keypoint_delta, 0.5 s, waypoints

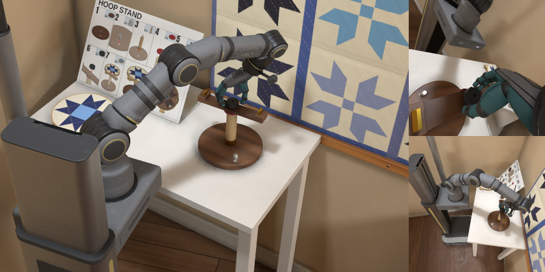R 98 1238 1554, -1 100 1, -100 -1 -9, 44, tips 13 11 105, 20 68 105, 5 68 105. Base. Camera 1425, 1 66 75, 100 -1 0

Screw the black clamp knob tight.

R500500501495501501505500493t500504500i500497500m500497500 B500500500
